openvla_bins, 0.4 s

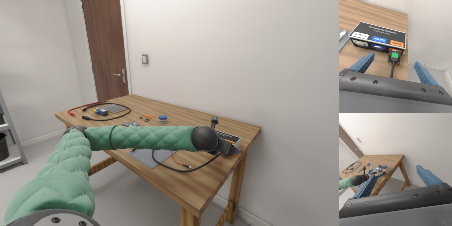R 485 36 290, 1 -10 99, 99 14 1, 110. L 233 145 721, 55 28 79, 76 23 -61, 110. Camera 1278, 0 -93 -36

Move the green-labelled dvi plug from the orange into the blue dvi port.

128 128 128 128 128 128 255 130 129 130 128 126 129 162
